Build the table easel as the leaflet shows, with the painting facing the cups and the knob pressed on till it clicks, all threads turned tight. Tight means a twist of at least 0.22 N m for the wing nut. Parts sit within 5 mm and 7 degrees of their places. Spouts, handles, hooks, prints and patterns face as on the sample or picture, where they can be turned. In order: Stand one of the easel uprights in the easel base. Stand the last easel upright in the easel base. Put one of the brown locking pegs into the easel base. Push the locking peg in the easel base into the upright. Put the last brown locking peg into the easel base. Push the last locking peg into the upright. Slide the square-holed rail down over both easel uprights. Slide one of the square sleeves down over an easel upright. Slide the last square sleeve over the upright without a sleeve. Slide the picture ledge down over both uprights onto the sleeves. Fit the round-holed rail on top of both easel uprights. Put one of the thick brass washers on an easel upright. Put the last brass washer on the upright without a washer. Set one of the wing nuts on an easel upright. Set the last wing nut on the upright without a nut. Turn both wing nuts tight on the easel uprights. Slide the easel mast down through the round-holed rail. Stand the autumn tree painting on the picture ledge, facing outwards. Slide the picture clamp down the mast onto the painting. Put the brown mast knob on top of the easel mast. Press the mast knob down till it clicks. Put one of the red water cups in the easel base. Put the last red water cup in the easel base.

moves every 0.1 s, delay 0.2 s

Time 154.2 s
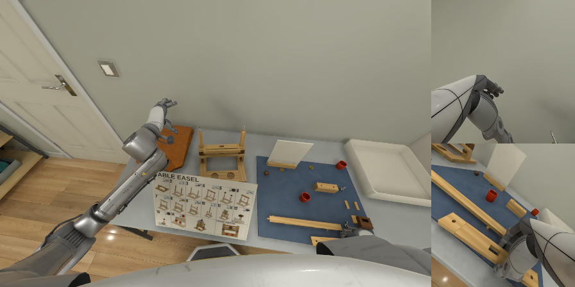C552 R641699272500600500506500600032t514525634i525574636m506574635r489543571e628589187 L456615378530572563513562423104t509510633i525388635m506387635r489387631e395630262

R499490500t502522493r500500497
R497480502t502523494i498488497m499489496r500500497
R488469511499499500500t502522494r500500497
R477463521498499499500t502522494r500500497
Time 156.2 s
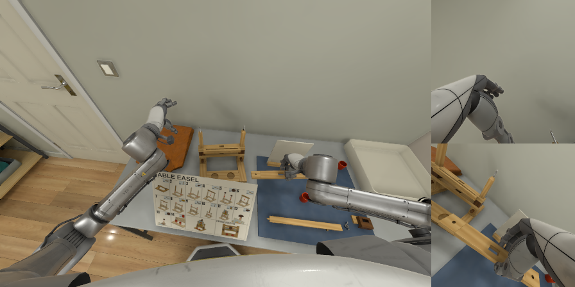C552 R574656334504600492502508600029t515527634i525572635m506572634r489547560e645585260 L456615377530572563513562423104t509510633i525388635m506387635r489387631e395630262

R455474539t501523493e465517555
R455474539499499501500t500523493e463511555
R455474539t500523493
R454474539499499501500t500523493
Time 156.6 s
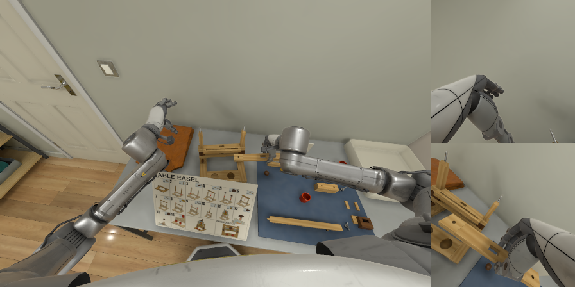C552 R553644354503599490500510599029t515528634i525572635m506572634r489547560e629595289 L456615377530572563514562423104t509510633i525388635m506387635r489387631e396630261

R454474539t500523493
R455475538499499501500t500523493
R454476538499499501500t500523493
R454477537498499501500t500523493
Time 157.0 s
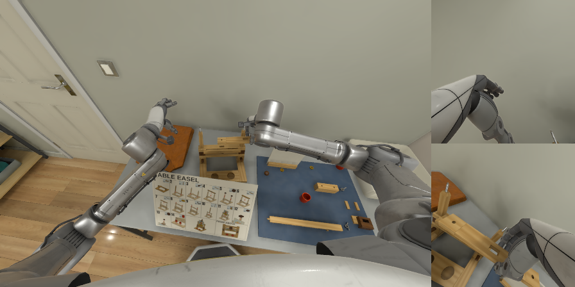C552 R534634370503599487499513599029t515528634i525572635m506572634r489547560e611595309 L456615377530572563514562423104t509510633i525388635m506387635r489387631e396630261

R456484534498498501500t500523493e455487534
R461493529498498502500t500523493
R474504518t500523493m500490497
R488511507500499501500t500523493
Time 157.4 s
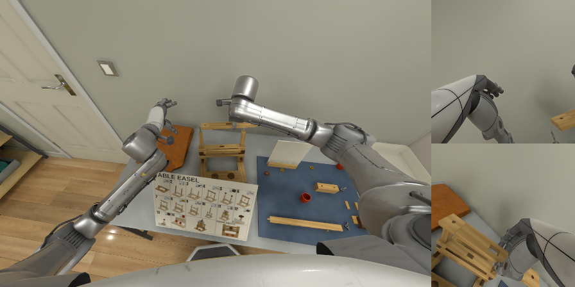C552 R518628384502599484496517599029t515528634i525572635m506572634r489547560e596592321 L456615377530572563514562423104t509510633i525388635m506387635r489387631e396630261

R498510500t500522493
Rt499522493m500489496
Rt499522493
Rt499522493
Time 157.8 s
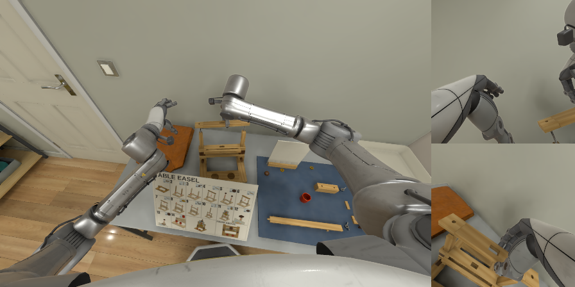C552 R512632387501598483495518598029t515528634i525572635m507572635r489547560e589592324 L456615377530572563514562423104t509510633i525388635m506387635r489387631e396630261

Rt499522493
Rt499522493
R501499499t499522493
R502499499t499522493
